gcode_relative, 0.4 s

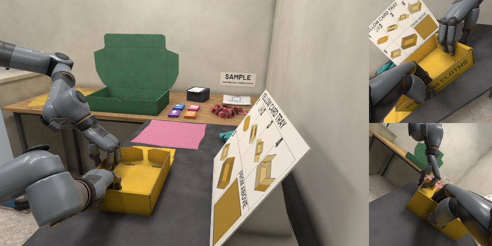R 550 -96 36, 8 40 -91, 21 89 41, 14, tips 18 40 121, 26 71 128, 6 71 127, -15 71 124. L 525 52 38, -5 0 -100, -96 28 5, 0, tips 17 -38 123, 24 -52 124, 6 -52 123, -13 -51 120. Base. Camera 721 -630 444, 7 93 -35, 100 -7 1

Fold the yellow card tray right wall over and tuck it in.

T1 G91 G1 X4.2 Y8.6 Z-1.9 A-8.9 B2.3 C-0.1 S17.0
T1 M100 (thumb) -2.8 -17.6 6.8
T1 M100 (index) 1.0 7.9 0.6
T1 M100 (middle) 0.0 8.4 1.3
T1 M100 (ring) -1.0 7.8 1.6
